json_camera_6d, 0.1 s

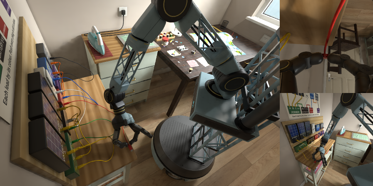R -56 275 727, 26 96 10, 88 -28 38, 8, tips 0 -19 158, 30 123 158, 0 12 160, -30 119 162. Base. Camera 1519, 10 -66 -75
{"arm": {"position": [-0.056, 0.275, 0.727], "rotation": [-0.392, 0.016, 0.920, 0.881, -0.281, 0.380], "gripper": 0.008, "thumb": [0.000, -0.019, 0.158], "index": [0.030, 0.123, 0.158], "middle": [0.000, 0.012, 0.160], "ring": [-0.030, 0.119, 0.162]}, "base": [0.000, 0.000, 0.000]}

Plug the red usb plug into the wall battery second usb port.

{"arm": {"position": [-0.056, 0.275, 0.727], "rotation": [-0.392, 0.016, 0.920, 0.881, -0.281, 0.380], "gripper": 0.000, "thumb": [0.000, -0.012, 0.155], "index": [0.030, 0.127, 0.155], "middle": [0.000, 0.001, 0.154], "ring": [-0.030, 0.123, 0.159]}, "base": [0.000, 0.000, 0.000]}
